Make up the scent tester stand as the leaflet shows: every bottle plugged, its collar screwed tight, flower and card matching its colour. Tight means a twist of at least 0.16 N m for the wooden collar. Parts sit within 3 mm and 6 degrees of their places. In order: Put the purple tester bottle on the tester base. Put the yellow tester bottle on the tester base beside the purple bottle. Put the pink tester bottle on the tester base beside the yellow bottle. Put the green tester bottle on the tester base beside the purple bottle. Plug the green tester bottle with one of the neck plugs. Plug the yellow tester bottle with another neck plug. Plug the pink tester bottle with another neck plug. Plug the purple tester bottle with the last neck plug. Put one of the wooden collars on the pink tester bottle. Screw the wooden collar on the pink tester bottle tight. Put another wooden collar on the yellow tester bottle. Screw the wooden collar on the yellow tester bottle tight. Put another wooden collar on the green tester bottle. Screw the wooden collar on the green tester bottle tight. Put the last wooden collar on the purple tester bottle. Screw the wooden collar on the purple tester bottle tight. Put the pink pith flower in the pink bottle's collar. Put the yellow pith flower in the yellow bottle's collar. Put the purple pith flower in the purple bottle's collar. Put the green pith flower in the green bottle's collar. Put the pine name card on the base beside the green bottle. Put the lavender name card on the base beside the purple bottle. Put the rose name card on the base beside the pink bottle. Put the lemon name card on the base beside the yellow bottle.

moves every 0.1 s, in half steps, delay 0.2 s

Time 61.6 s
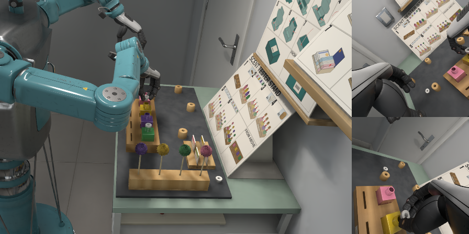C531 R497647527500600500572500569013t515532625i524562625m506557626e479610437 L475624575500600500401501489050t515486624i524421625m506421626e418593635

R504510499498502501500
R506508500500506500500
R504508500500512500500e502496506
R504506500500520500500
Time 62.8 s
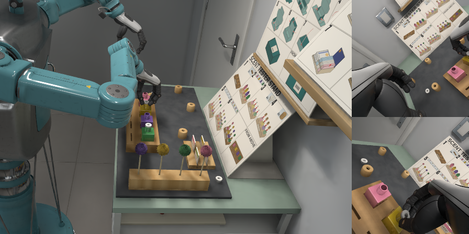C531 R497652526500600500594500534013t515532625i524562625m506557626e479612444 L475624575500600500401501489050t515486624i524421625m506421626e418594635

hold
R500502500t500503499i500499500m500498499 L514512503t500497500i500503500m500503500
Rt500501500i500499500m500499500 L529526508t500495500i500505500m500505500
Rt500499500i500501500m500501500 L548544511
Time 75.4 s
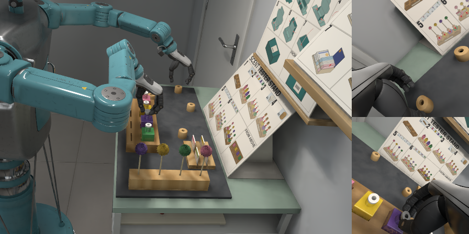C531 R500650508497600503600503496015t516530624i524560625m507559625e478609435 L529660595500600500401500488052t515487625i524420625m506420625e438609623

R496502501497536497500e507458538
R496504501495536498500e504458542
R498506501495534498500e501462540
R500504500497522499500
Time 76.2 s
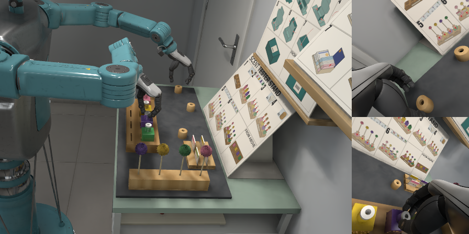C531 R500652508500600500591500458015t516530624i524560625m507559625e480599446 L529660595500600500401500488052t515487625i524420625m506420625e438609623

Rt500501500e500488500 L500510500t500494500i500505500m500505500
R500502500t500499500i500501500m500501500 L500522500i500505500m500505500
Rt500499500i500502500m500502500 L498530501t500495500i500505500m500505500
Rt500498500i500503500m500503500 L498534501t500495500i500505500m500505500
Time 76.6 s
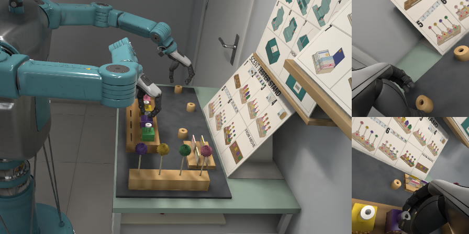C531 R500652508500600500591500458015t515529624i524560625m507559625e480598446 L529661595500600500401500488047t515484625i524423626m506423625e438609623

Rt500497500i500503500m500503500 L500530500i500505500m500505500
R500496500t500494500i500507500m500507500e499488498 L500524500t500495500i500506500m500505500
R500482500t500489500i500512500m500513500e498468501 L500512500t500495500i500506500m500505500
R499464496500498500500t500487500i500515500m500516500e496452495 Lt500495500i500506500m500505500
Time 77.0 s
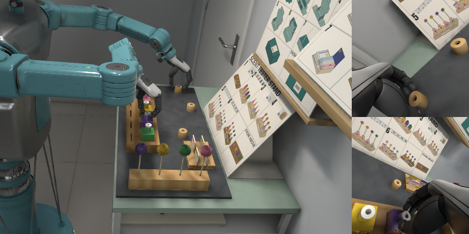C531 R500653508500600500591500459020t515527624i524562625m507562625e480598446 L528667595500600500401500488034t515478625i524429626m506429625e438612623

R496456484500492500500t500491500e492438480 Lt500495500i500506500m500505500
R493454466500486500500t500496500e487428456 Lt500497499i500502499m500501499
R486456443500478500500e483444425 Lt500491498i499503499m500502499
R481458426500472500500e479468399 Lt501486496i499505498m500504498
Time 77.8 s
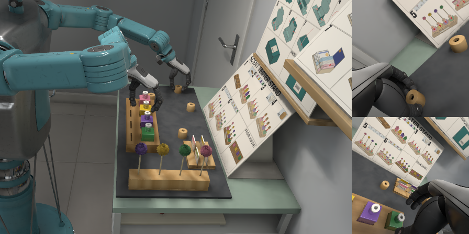C531 R495637492500600501598500480050t515514624i524579625m507579625e474579425 L528669595500600500401500488024t515473624i524434626m506434625e438613622

R479458420500468500500 L490460485500480500500e506480498
R482466428501472502500 L480472471500464504500e512492491
R487474445499478503500 L472474455500446504500e524492480
R492482462498484501500 L463474444500432504500e537492468
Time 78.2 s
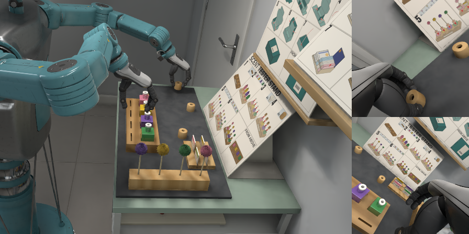C531 R490628475501600500600499505050t515514624i524579625m507579625e461580400 L527663594500600500402500481024t515473625i524435626m506434625e438610623

R497490482 L458470437497422503500e547492456
L456468433497416503500e554494442
L455470430498414505500e558488430
L452470429496414506500e557468426
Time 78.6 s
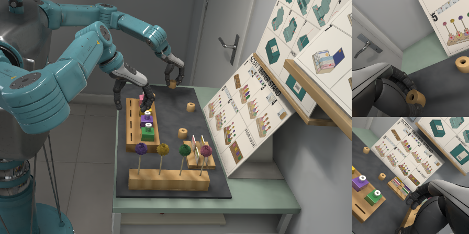C531 R488624466500600500598500518050t515514624i524579625m507579625e451582389 L520657583498600497421497438024t515473625i524435626m506434625e445608617

L451468431495414504500e549448429
L452468433497414503500e539432431
L454468432497416503500e530422430
L454468434496418501500e523430433
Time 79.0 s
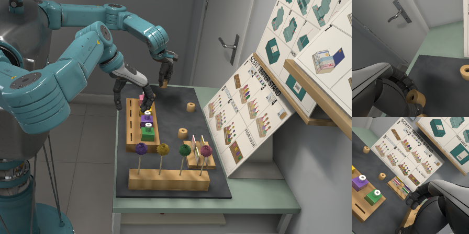C531 R488624466500600500598500517050t515514624i524579625m507579625e451582389 L509651568499600493473493404024t515473625i524435626m506434625e456602602

L465476449496438501500e512454454
R500500500 L479486468496462501500e508478471
L483492474496474501500e502470478
L484492476498476501500e493414460
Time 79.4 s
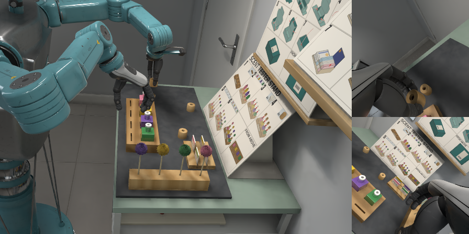C531 R488624466500600500598500517050t515514624i524579625m507579625e451582390 L500645555504600491528491404024t515473625i524435626m506434625e461589589

L486490480498476501500e481384441
L486488480498472501500e475394430
L482492477497468499500e473414420
L486502480497470499500e478440427
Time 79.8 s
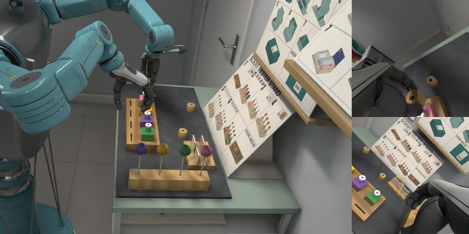C531 R488624466500600500598500517050t515514624i524579625m507579625e451582389 L497643550505599491545489411024t515473625i524435626m506434625e459574581

L491518488499480498500e491478456
R500500500 L496524495500492500500e501500480
Le503504490
L500504500
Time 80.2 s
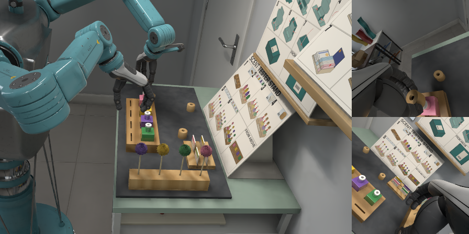C531 R488624466500600500598500517050t515514624i524579625m507579625e451582389 L494644546508599491562488422024t515473625i524435626m506434625e455561567

hold
L500500500
L500502500
L499508498500500504500
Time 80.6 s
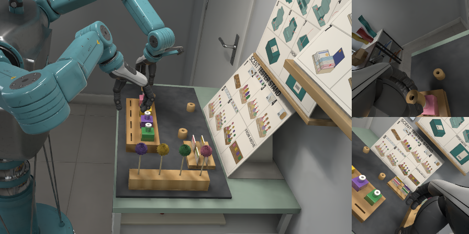C531 R488624466500600500598500517050t515514624i524579625m507579625e451582389 L494646546508599491562488423024t515473625i524435626m506434625e455562566

L497510499500500506500
L497510499
L501508497503504501500e505510502
L505504496504512500500e509516505
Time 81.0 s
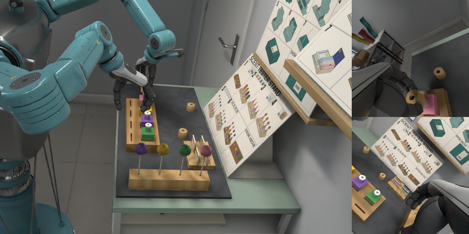C531 R488624466500600500598500517050t515514624i524579625m507579625e451582389 L494647546505599491563490423024t515473625i524435626m506434625e456563566

L506502493507524502500e510520504
L504506494511540506500e512526504
L500508496514554507500e513528510
L501510497511566506500
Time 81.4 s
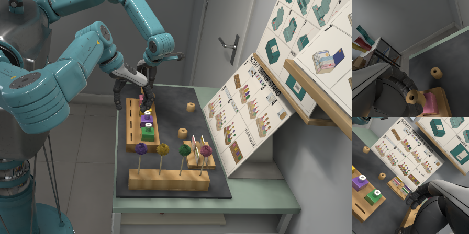C531 R488624466500600500598500517050t515514624i524579625m507579625e451582389 L494648545503600495552494415024t515473625i524435626m506434625e457566566

L500510500508578503500e500500515
L498512501505592502500e496500545
L498508501500602500500e496512572
L500504500496608500500e492524598
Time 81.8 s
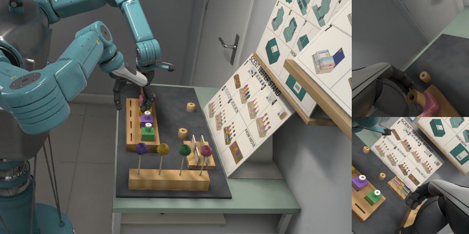C531 R488624466500600500598500517050t515514624i524579625m507579625e451582389 L494650545498600503502503400024t516473625i525435626m506434625e459569568

L501504502496614500500
L501502502496616500500
L501502502496616501500
L501504502499614503500
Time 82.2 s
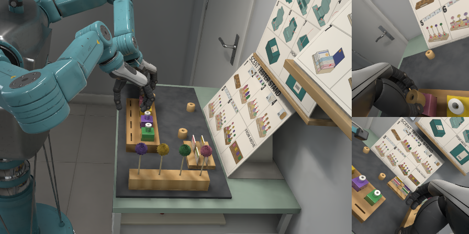C531 R488624466500600500598500517050t515514624i524579625m507579625e451582389 L494651545500600501428501431024t516473625i525434626m506434625e457572587

L500504500498614501500e444510591
L500504500498610501500
L498504501499600503500
L498504501499582503500e468498534
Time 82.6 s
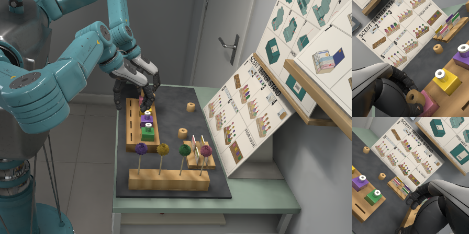C531 R488624466500600500598500517050t515514624i524579625m507579625e451582389 L495651545500600500400500508024t516473625i524434626m506435625e446573607

L498504501498568501500
L500504500498560501500
L500502500498558501500e499526513
L502502499499560503500e504568526
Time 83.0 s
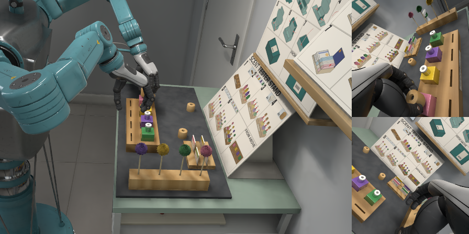C531 R488624466500600500598500517050t515514624i524579625m507579625e451582389 L494651545500600500422500563024t516473625i524434626m506434625e439573616

L500504500499562503500e508588525
L500504500500562500500e513588512
L500504500501576502500e527590492
L500504500501598502500
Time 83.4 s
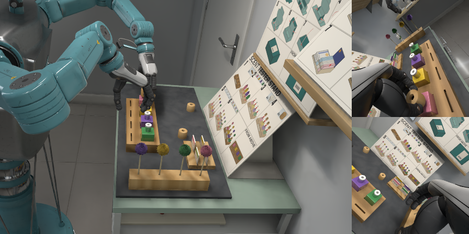C531 R488624466500600500598500517050t515514624i524579625m507579625e451582389 L495651545501600500457500590024t516473625i524435626m506435625e440584620

L500504500499612503500
L498502501501618502500
L497502499501618502500e567512404
L497504499501618502500e559494399
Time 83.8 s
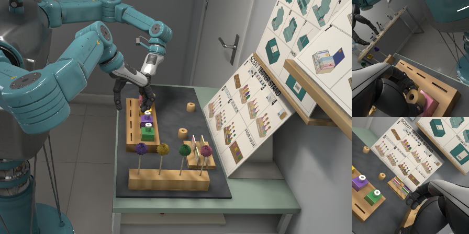C531 R488624466500600500598500517050t515514624i524579625m507579625e451582389 L495651545501600500527500596024t516473625i524434626m506434625e448599614

L499504498503616501500
L500502500504616500500e541488398
L500502500503606501500e529476411
L498502501503586501500
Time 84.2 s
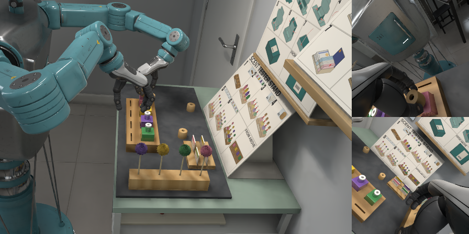C531 R488624466500600500598500517050t515514624i524579625m507579625e451582389 L495651545501600499591500542024t516473625i524435626m506435625e460600594

L498502501503556501500
L500502500502524499500
L500502500502506499500
hold
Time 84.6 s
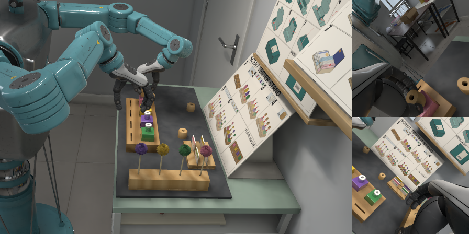C531 R488624466500600500598500517050t515514624i524579625m507579625e451582389 L494651545500600499599500489024t516473625i524435626m506435625e464597580

Li498508498
L501502502502494499500t500494499i499504499m500503499
L500502500502488499500t500501500i501500500m500499500
L500502500502472499500i500499500e496496512
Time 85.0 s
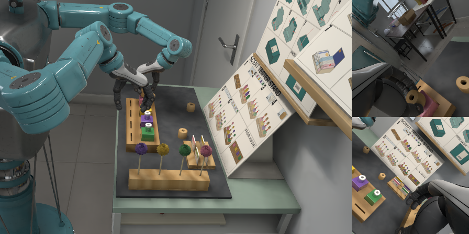C531 R488624466500600500598500517050t515514624i524579625m507579625e451582389 L495651545500600499599500488024t516473625i524435626m506435625e464597580

L500502500500452500500t501501500i500498500m500498500
L501500502500428500500t501501500i500497500m500498500
L500500500500406500500t501503500i500496500m500497500e479502571
L500498500500392500500t500504500i500495500m500496500
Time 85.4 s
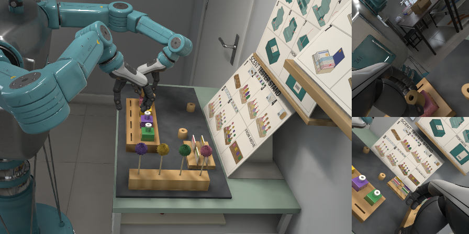C531 R488624466500600500598500517050t515514624i524579625m507579625e451582389 L495652545500600500599500515028t516476625i525433626m506433625e463597583

L500498500500388500500t499502500i499497500e453496598
L499498503498388501500
L498498501498388501500e439484591
L500498500498388501500
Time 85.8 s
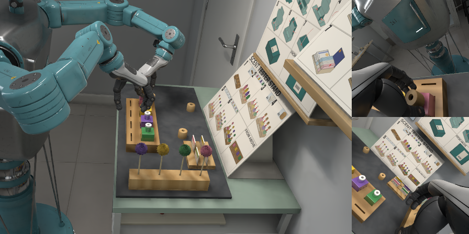C531 R488624466500600500598500517050t515514624i524579625m507579625e451582389 L495652545501600501560499580036t516479625i524428626m506429625e457597600

L500498500497390499500e440466565
L500498500497402499500e452446541
L500498500497418499500
L500500500499430498500
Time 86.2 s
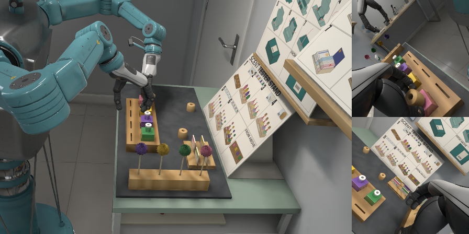C531 R488624466500600500598500517050t515514624i524579625m507579625e451582389 L495652545500600501483499599036t515479625i524428626m506429625e445592617

L499500498500434500500
L497498499500436500500e494458490
L497500499500438500500e499494498
L500500500498438501500e506526504
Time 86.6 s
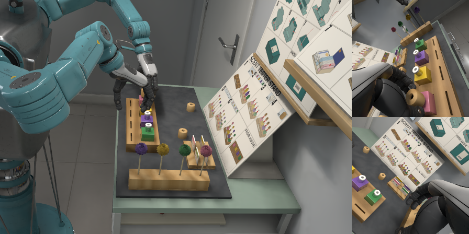C531 R488624466500600500598500517050t515514624i524579625m507579625e451582389 L494651545500600501436499577036t515479625i524428626m506429625e439580618

Re501500502 L503500501498428501500e515538500
L503500501500410500500
L502498499501396497500
L501496497501390497500
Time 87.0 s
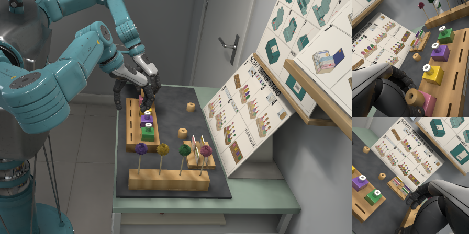C531 R488624466500600500598500517050t515514624i524579625m507579625e451582389 L494652545499600500407499536036t515479625i524428626m506429625e440582619

L501500497500388500500e562492413
L500502500500386500500e558484402
L500500500503386501500
L500500500503388501500e541498408
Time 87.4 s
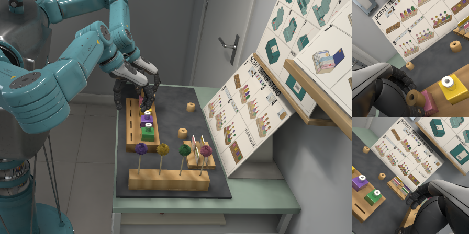C531 R488624466500600500598500517050t515514624i524579625m507579625e451582389 L495651545500600499409499458036t515479625i524428626m506429625e451582605

L499500498503388501500e532496412
L497498499503388501500e523496422
L497500499501392502500e515494434
L500500500500400500500e509488441
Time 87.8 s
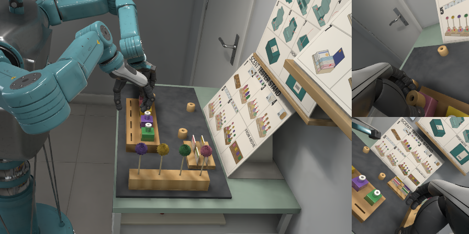C531 R488624466500600500598500517050t515514624i524579625m507579625e451582389 L495651545500600500471500404036t515479625i524428626m506429625e460581586

Re500500500 L499500498501408502500e500468435
L497500499501418502500e488440415
L500498500502432499500e481442415
L504494500499460498500e488468447
